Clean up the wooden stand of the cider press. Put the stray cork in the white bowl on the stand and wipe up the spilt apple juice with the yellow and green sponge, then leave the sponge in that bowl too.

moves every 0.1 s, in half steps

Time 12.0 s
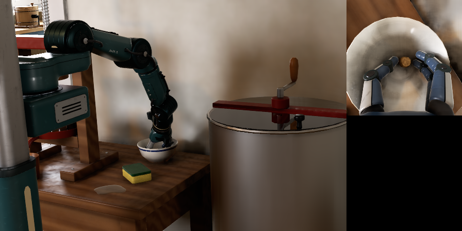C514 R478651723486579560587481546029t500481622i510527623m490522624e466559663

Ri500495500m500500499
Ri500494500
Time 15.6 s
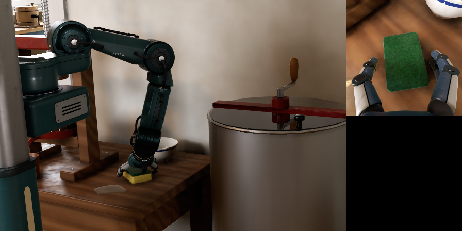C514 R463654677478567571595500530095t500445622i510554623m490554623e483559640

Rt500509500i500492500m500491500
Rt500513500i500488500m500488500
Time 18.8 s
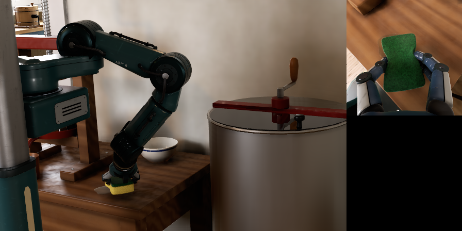C514 R453649644482567572597500525043t500467622i510524623m490526623e494563595

Rt500503500i500498500m500497500
Rm500497499
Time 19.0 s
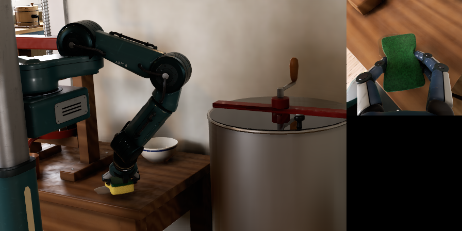C514 R453649644482567572597500525045t500466622i510524624m490526624e494563595

Rt500503499i500498499
R500500500m500497499
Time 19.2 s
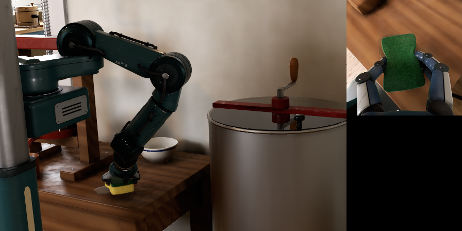C514 R453649644482567572597500525046t500465622i510524623m490527623e494563596

Rt500503500
Rt500504500
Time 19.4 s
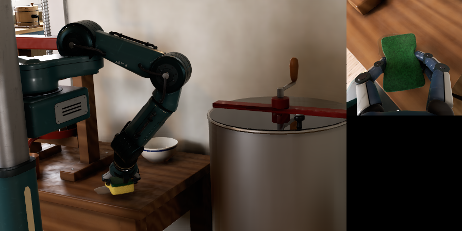C514 R453649644482567572597500525047t500464622i510525623m490527623e494563596

R497500499t500506499i500496499m500495499
Rt500509499i500494499m500493499
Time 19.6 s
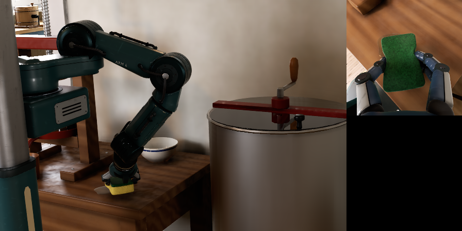C514 R453649644482567572597500525046t500465622i510525623m490527623e494563596

Rt500510499m500492499
R500500500t500508500m500493499
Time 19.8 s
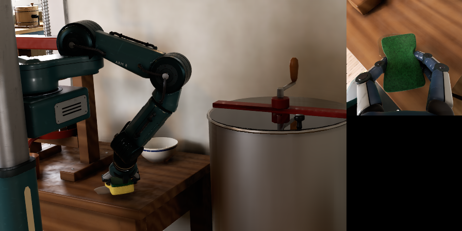C514 R453649644482567572597500525043t500467622i510523623m490525623e494563596

Rt500505499i500496499m500495499
Rt500503500i500498500m500496500
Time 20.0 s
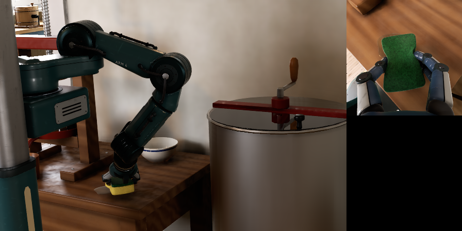C514 R453649644482567572597500525043t500467622i510523623m490525623e494563596

R498502501m500497500
R496518508t500503500
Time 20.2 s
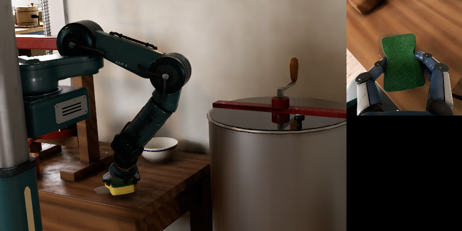C514 R453650644482567572597500525045t500466622i510524624m490526624e494563596

R494532519t500503500i500498499m500497499
R491524533
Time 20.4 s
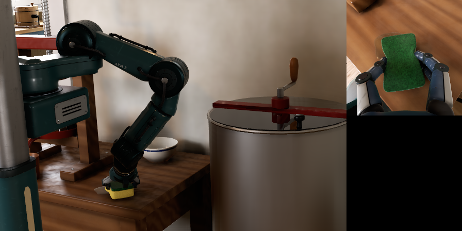C514 R453653647481567572597500525046t500465622i510524623m490527624e493566600

R487512545
R485504557t500503500i500498500
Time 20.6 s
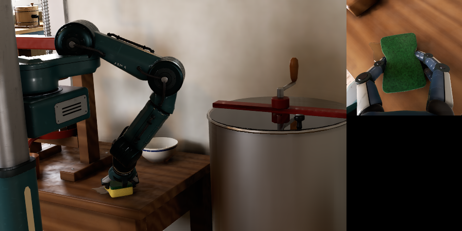C514 R451654653481567572597500525047t500465622i510525623m490527623e491567607

R481502563t500505499i500496499m500495499
R470502558t500507499i500495499m500494499
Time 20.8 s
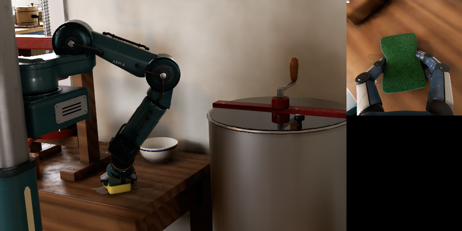C514 R449654660481567572597500525046t500465622i510525623m490526623e488566619

R460500541t500509499i500494499m500493499
R447500513
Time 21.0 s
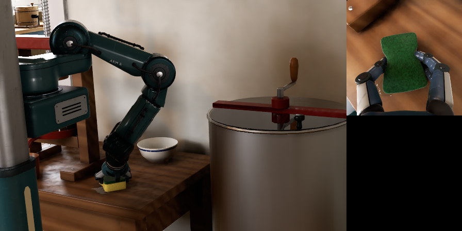C514 R444654663482567572597500525044t500467622i510524623m490526623e485567626

R443500485t500505500i500495500m500495500
R461500459t500503500i500496500e507534440
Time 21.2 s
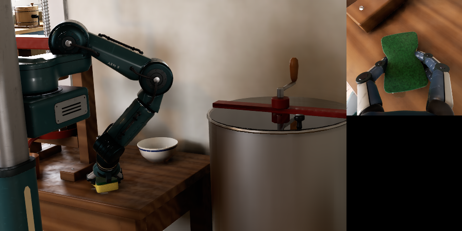C514 R438654661482567572597500525044t500467622i510525623m490527624e483570625

R485500442t500502500i500497500m500496500e523528402
R503500433m500496499
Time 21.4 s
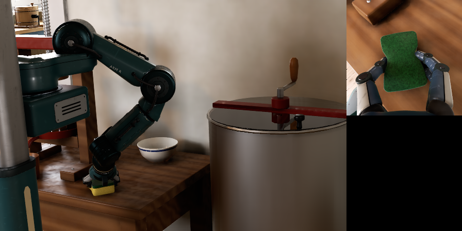C514 R438654654482567572597500524046t500466622i510525624m490527624e486573614

R514498433t500503500
R522498445t500503500i500497499
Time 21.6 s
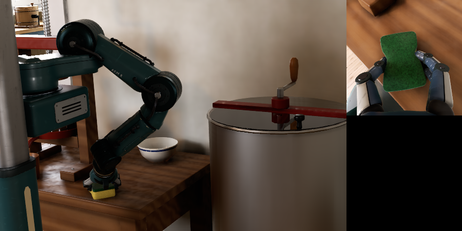C514 R440654647482567572597500524046t500465622i510525624m490527624e488575600

R528500466
R531502497
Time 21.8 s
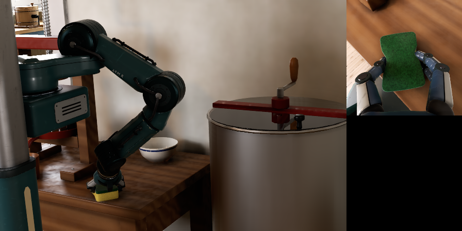C514 R443654645482567572597500524047t500464622i510525623m490526623e490574594

R524502525t500506499i500496499m500495499
R506500551t500509499i500494499m500494499
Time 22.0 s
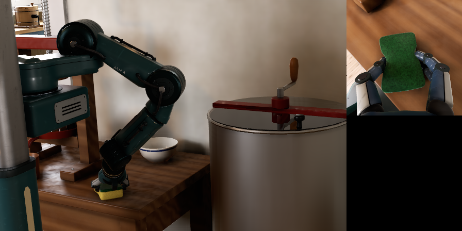C514 R445654649481567572597500525046t500465622i510525623m490526623e491571600

R490500566t500510499i500493499m500493499
R482500566i500494499
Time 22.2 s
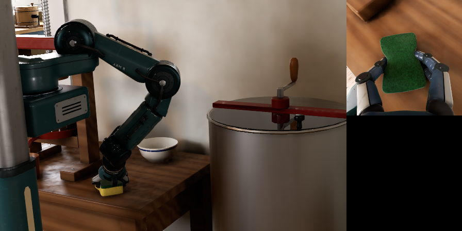C514 R444654656481567572597500525043t500467622i510523623m490525623e489570613

R484496561t500506499i500496499m500495499
R490482548t500504500i500497500m500497500
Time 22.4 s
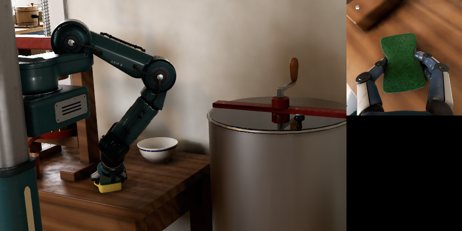C514 R442653663481567572597500525043t500467622i510523623m490525623e485568625

R502466540t500503500i500498500
R520452542500502500500t500503500m500497500
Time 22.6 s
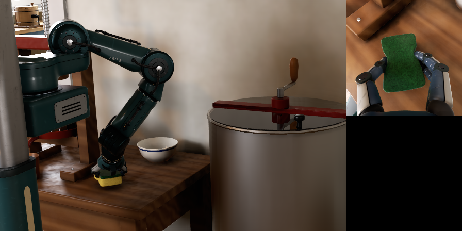C514 R443649667482567572597500525045t500466622i510524623m490526624e483564632

R538446552500504500500t500503500i500498500
R555448561502506499500t500503500m500497499
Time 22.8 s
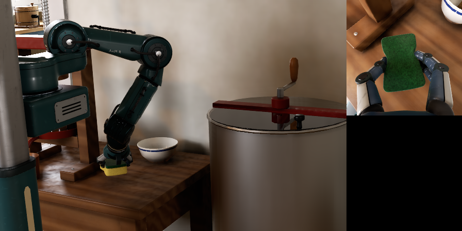C514 R448643674483567572597500523046t500465622i510524624m490526624e482555640

R565452566502506499500t500503500
R570458568502506499500i500498499
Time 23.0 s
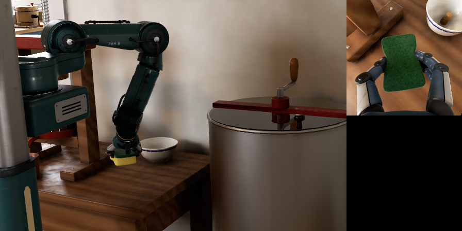C514 R456638681484567572598500521047t500465623i510525624m490527624e480547646

R571466570502508499500
R569474572502508499500
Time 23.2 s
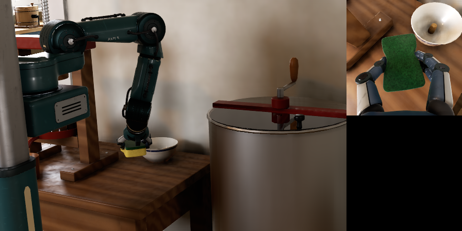C514 R463635690486567573598500518047t500465623i510525623m490527624e477541650

R570480574500508500500t500505499i500496499m500495499
R567488571500506500500t500507499i500495499m500494499
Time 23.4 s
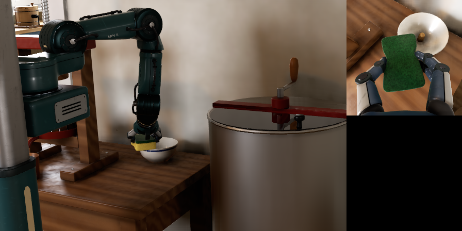C514 R471633698488567573599500516047t500465622i510525623m490527623e475538654

R560494563502506499500t500508499i500494499m500493499
R545496547
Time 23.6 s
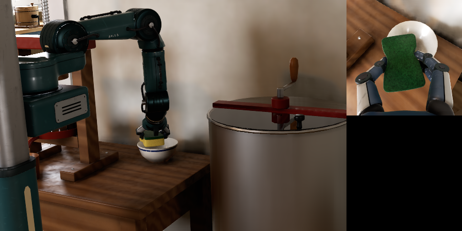C514 R477633705489567574599500514044t500466622i510524623m490526623e474538656

R530498529500504500500t500505499i500496499m500495499
R513500512t500504500i500497500
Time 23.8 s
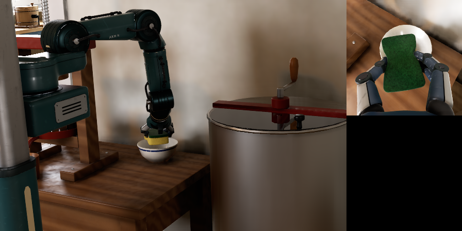C514 R480633708490567573599501513044t500466622i510523623m490526623e474539657

Rt500503500i500498500m500497500
R499498498
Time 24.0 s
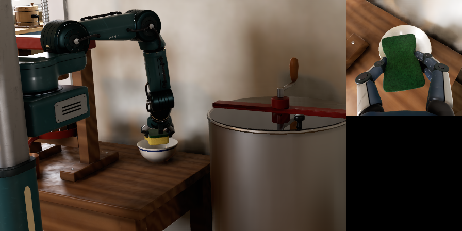C514 R480633708490567573599501513046t500465622i510524624m490526624e474539657

Rt500503500
Ri500498499
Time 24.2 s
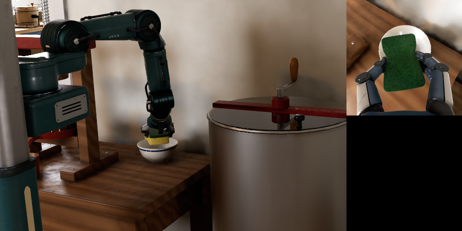C514 R480633708490567573599500513046t500465622i510524624m490527624e474539657

hold
R499500509m500497499
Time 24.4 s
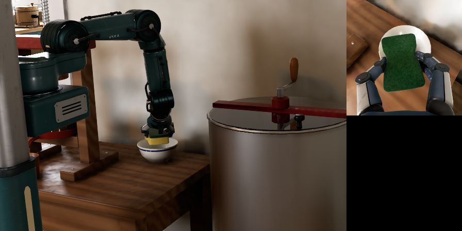C514 R480633708490567573599500513047t500465622i510525623m490527624e474539657

R497504527m500496499
R496514542t500506500i500496500m500495499
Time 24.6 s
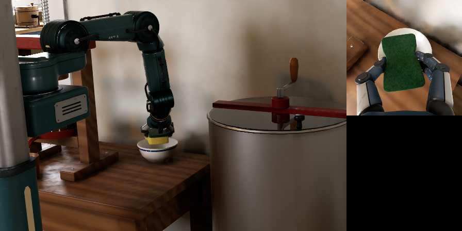C514 R479634712490567574599500513047t500465622i510525623m490527624e473540659

R497522548t500507499i500495499m500494499
R496530540t500508499i500494499m500493499
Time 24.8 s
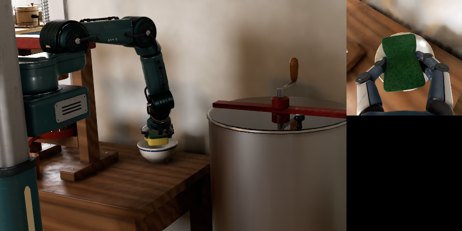C514 R479637718490567573599501513046t500466622i510524623m490527624e470544661

R496540525t500507499i500495499m500494499
R498540511t500505500i500496500m500495499
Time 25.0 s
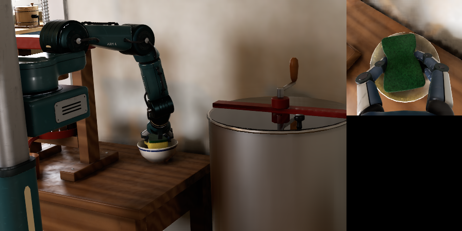C514 R478642720490567573599501513044t500466622i510524623m490526624e469549662

R501534504t500504500i500497500m500496499
R500522500t500503500i500498499
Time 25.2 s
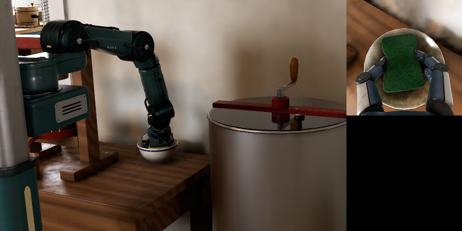C514 R478645721490567573599501513045t500466622i510524624m490526624e468554662

Ri500498499m500497499
Rt500503500
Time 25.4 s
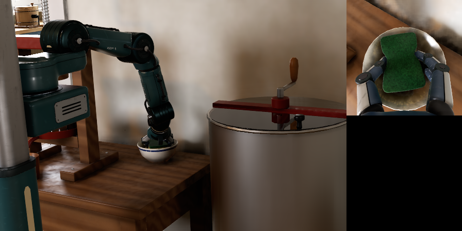C514 R478646721490567574599500513046t500465622i510525623m490527623e468555662

hold
Rt500505499m500495499
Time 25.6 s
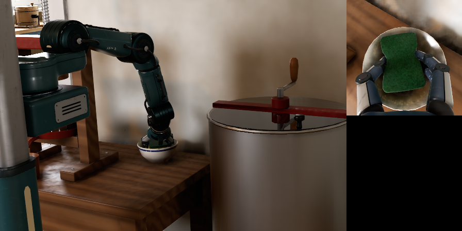C514 R478646721490567574599500513047t500465622i510525623m490527623e468555662

Rt500506499i500495499m500494499
Rt500505500i500498500m500497500
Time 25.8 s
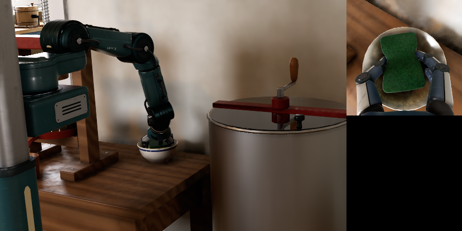C514 R478646721490567574599500513046t500466622i510525623m490527623e468555662

Rt500499500i500506500m500505500
Rt500493500i500515500m500513500
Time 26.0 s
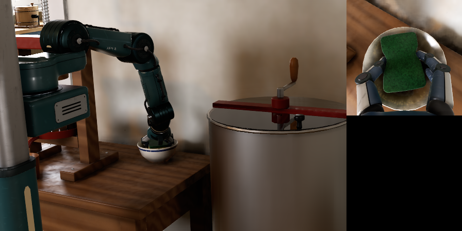C514 R478646721490567574599500513052t500464622i510529623m490530624e468555662

Rt500492500i500516500m500514500
Rt500493500i500514499m500512499
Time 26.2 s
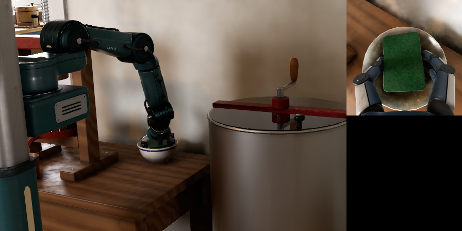C514 R478646721490567573599500513066t500458622i510539624m490539624e468555662

Rt500496500i500507500m500506500
Rt500499500i500502500
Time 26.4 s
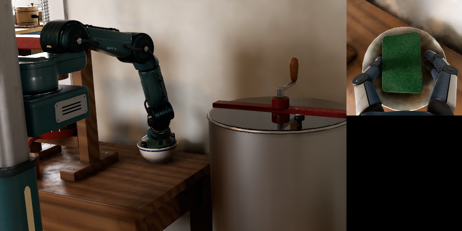C514 R478646721490567573599500513073t500456622i510544623m490543623e468555662

hold
R500486494i500499500m500499500
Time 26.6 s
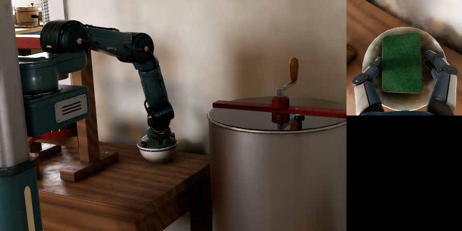C514 R478646721490567573599500513073t500456622i510543623m490543624e468555662

R502468489
R504448477
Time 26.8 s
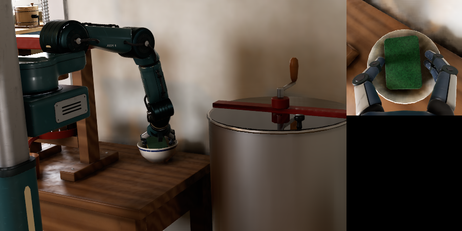C514 R479641719490567573599500513072t500457622i510543623m490543623e468551662

R506432464
R506428447
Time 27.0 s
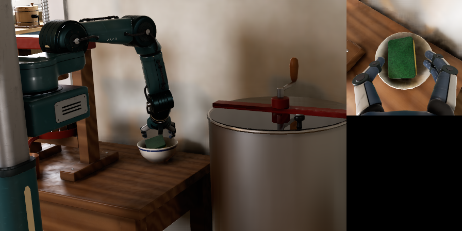C514 R479634715491567574599500513072t500457622i510543623m490543623e470543661

R508436429
R510444424
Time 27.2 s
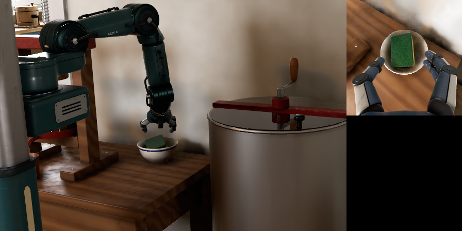C514 R480627706491567574599500513072t500456622i510543623m490543623e473535657

R509452426
R507464440
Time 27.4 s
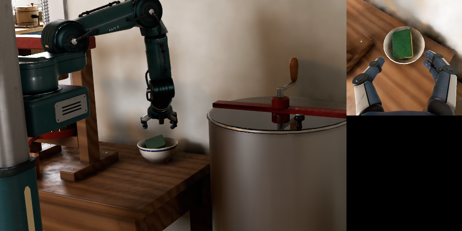C514 R481622699491567574599500513072t500456622i510543623m490543623e476529652

R506474457
R504484475
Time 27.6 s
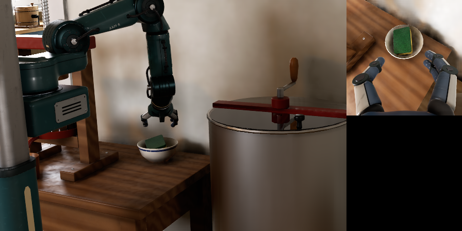C514 R482620695491567574599500513072t500456622i510543623m490543623e477526648

R500494489
hold
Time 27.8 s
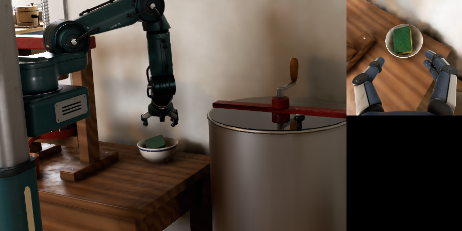C514 R482620695490567574599500513072t500456622i510543623m490543623e478525647

hold
hold
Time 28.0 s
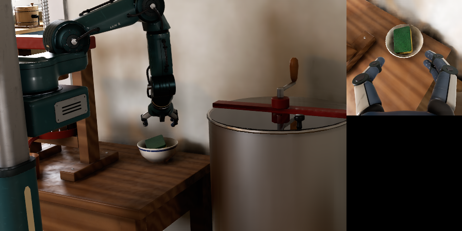C514 R482620695490567574599500513072t500456622i510543623m490543623e478525647

hold
hold
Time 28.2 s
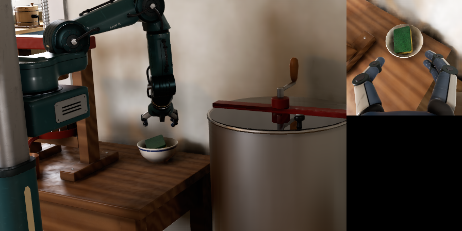C514 R482620695490567574599500513072t500456622i510543623m490543623e478525647

hold
hold
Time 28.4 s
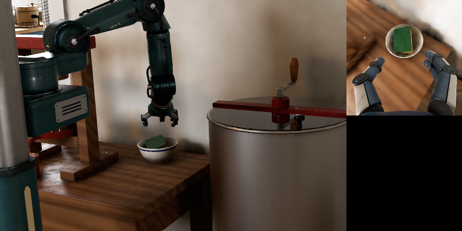C514 R482620695490567574599500513072t500456622i510543623m490543623e478525647

hold
hold
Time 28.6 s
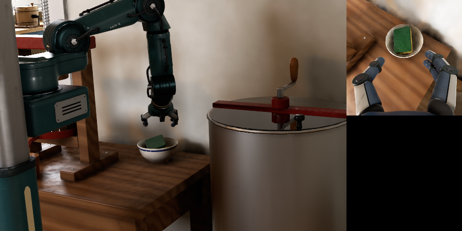C514 R482620695490567573599500513072t500456622i510543623m490543623e478525647

hold
hold
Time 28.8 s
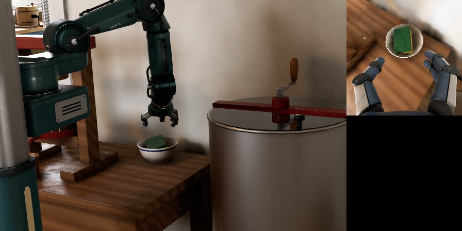C514 R482620695490567573599500513072t500456622i510543623m490543623e478525647

hold
hold
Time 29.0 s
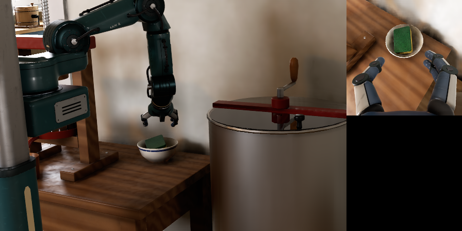C514 R482620695490567573599500513072t500456622i510543623m490543623e478525647

hold
